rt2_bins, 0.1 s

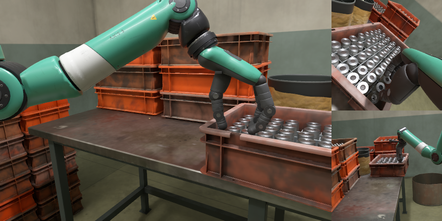R 701 -43 132, 0 0 -100, 82 -57 0, 43, tips 21 26 154, 30 89 154, 5 89 155. Camera 447 -495 289, 20 95 -24, 98 -22 -4

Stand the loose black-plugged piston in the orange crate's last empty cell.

0 128 128 135 128 128 128 164 128 128 128 128 128 128 128 128 128
